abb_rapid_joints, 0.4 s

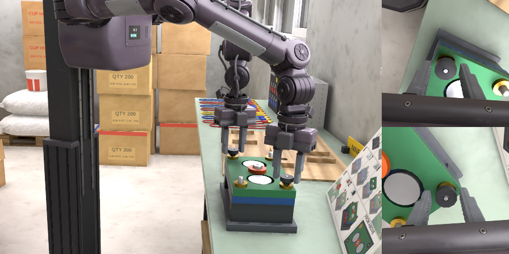R joints 95 14 -128 57 -60 23 -118, 617 -172 137, 0 0 -100, 97 -25 0, 41. L joints 90 6 -109 86 -71 1 119, 448 -21 137, 0 0 -100, 78 63 1, 41. Torso joints 843. Base. Camera 691 -1115 491, -31 92 -26, 94 33 3
T_ROB_R: MoveAbsJ [95.3,14.2,-128.2,56.9,-60.1,23.4,-117.9], vmax, fine, tool0;
T_ROB_R: g_MoveTo 41.0;
T_ROB_L: MoveAbsJ [90.1,6.4,-109.4,86.0,-70.8,0.9,118.8], vmax, fine, tool0;
T_ROB_L: g_MoveTo 41.1;
Set_torso [843.0];
Set_base [0.0,0.0,0.0];

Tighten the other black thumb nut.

T_ROB_R: MoveAbsJ [96.4,13.5,-131.3,57.7,-57.6,25.3,-140.2], vmax, fine, tool0;
T_ROB_R: g_MoveTo 27.2;
T_ROB_L: MoveAbsJ [89.5,6.3,-108.9,85.4,-71.3,0.6,142.2], vmax, fine, tool0;
T_ROB_L: g_MoveTo 27.0;
Set_torso [844.6];
Set_base [0.2,0.0,0.0];
